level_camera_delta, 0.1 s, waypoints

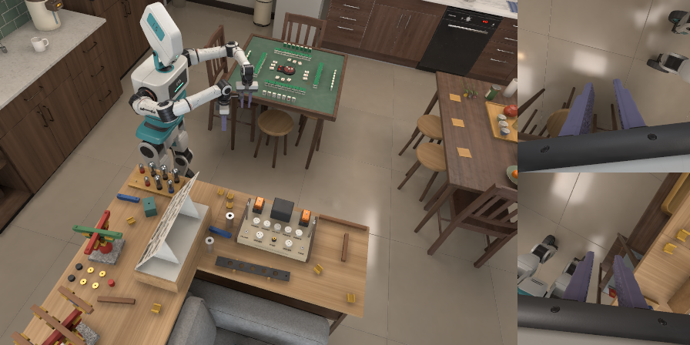R -79 1315 1423, 0 100 0, 9 0 -100, 32. L 38 1413 1732, 0 100 0, -99 0 -13, 32. Base. Camera 1605, 7 76 64, 100 -9 0

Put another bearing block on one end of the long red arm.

R499500500500499500500 L499500500499500499500 B537498444
